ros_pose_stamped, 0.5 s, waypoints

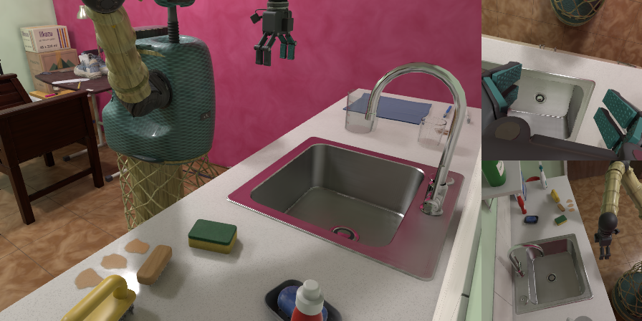R 549 -61 1205, 1 1 -100, 10 100 1, 112. Camera 1120 -1051 1429, -52 73 -45, 81 58 1
pose: {position: {x: 0.5494, y: -0.0611, z: 1.2050}, orientation: {x: 0.049, y: 0.999, z: 0.005, w: 0.004}}
gripper: {position: 0.1119}

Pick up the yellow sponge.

pose: {position: {x: 0.6209, y: -0.1497, z: 1.1944}, orientation: {x: 0.325, y: 0.945, z: 0.031, w: 0.011}}
gripper: {position: 0.1120}
